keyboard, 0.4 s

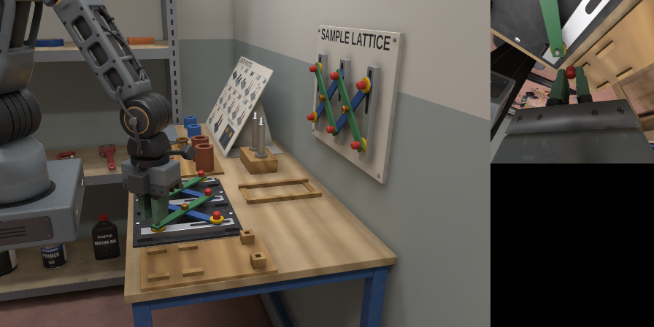R -172 364 721, 0 100 0, 91 0 -41, 15. Base. Camera 440, 0 34 94, 100 0 0

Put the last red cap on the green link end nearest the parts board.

> a10 f11 w24 e15 x15
